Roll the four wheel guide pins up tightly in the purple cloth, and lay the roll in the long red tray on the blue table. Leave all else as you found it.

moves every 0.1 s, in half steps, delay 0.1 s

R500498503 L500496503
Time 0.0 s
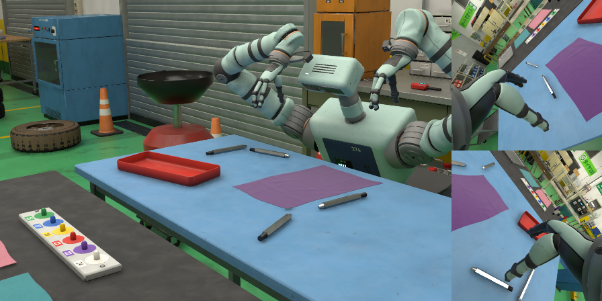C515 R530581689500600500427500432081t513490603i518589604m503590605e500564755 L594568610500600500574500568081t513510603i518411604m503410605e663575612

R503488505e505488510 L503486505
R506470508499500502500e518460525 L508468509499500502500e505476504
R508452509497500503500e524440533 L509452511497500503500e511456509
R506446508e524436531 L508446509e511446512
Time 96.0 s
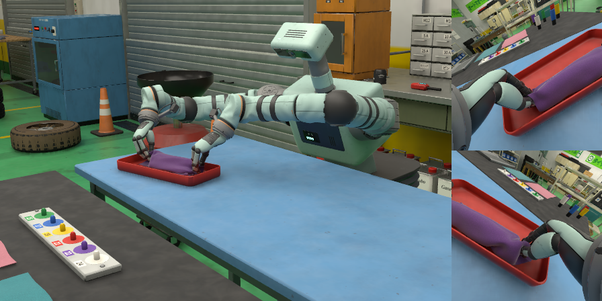C515 R440619680525594476438497422000t514533605i519543606m504532601e463601778 L476619651472594519562503578000t512470605i518459605m504460606e570574626

R498496496t499482500i499516499m500523503 L498496493t500515499i499481500m499481500
R498496496t499483500i499515499m500516501 L497496495i499485500m500487500
R498494496t500493500i499508500 L498496496t500506500i500494500m500496499
R497492497t500499500i500502500 L501494496i500499500
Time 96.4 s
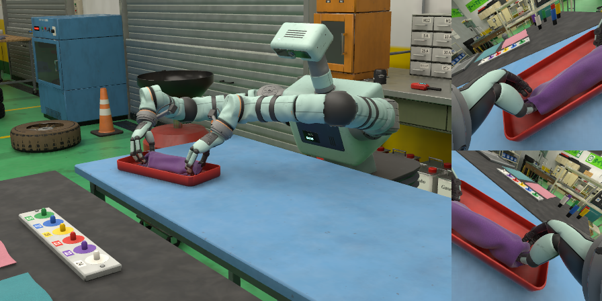C515 R439619679525594476438497422026t512519604i518559605m503557605e463601776 L475619650472594519562503578028t512481604i518440605m503440605e570574626

R490484505m500501500 L512484489i500501500
R483474514 L521474481
R480464517 L525466479
R479458519 L525458479
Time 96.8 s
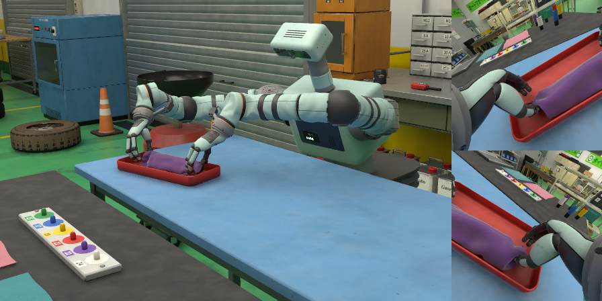C515 R436616680525594476438497422030t513518604i518561605m503561605e462599776 L477616647471594519562503578031t512482604i518439605m503439605e572573624

R476444522 L528444479
R473428522503500503500 L529430478498500496500
R475418523508500506500 L529418478495500490500
R476412522512500510500 L529412478493500486500
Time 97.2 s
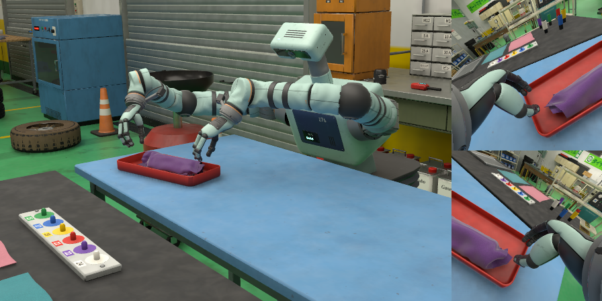C515 R430604685524594477438497422030t513518604i518561605m503561605e462593775 L483604642472594518562503578031t512482604i518439605m503439605e579568623

R480418517514500512500 L525418482493500484500
R486434514512500510500 L520434486493498486500
R494462508508502506500 L511462493496500492500
R500486503
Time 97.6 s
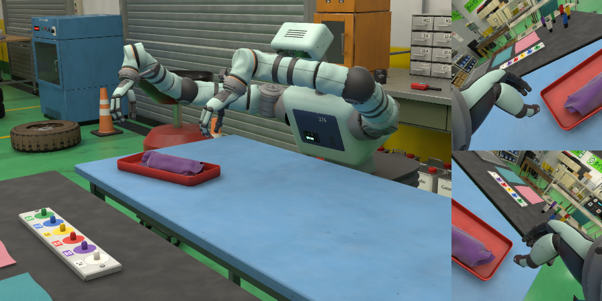C515 R424588689518597486438500421030t513518604i518561605m503561605e464582769 L488588638482597513562500578031t512482604i518439605m503439605e581559626

hold
hold
L504496501
hold
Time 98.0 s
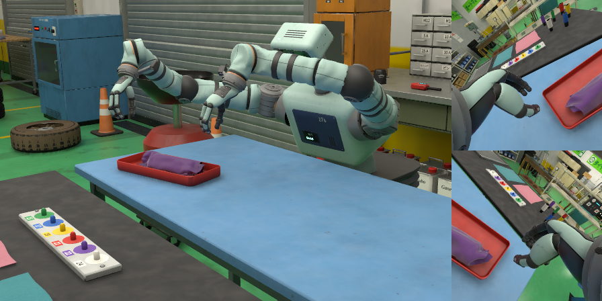C515 R424587689517598487437500422030t513518604i518561605m503561605e464581768 L488587637484598513563500578031t512482604i518439605m503439605e581558626

hold
hold
hold
hold
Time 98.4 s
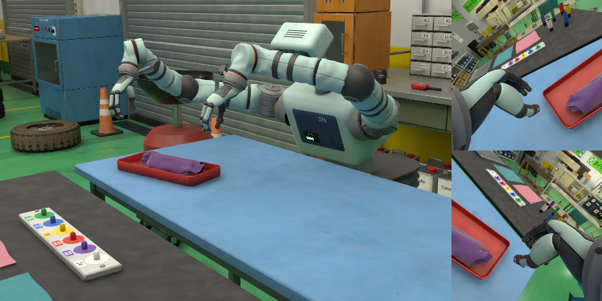C515 R424586689516598487437500422030t513518604i518561605m503561605e464581768 L489586637484598513563500578031t512482604i518439605m503439605e581558626

hold
hold
hold
hold
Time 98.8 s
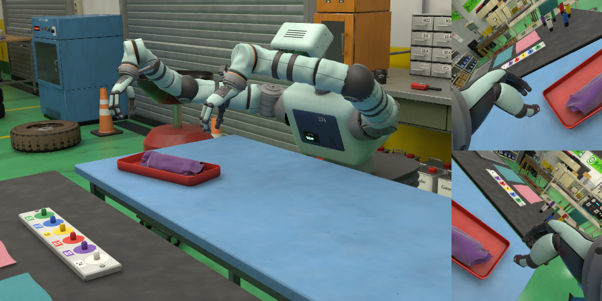C515 R424586689517598487437500422030t513518604i518561605m503561605e464581768 L489586638484598513563500578031t512482604i518439605m503439605e581558626

done
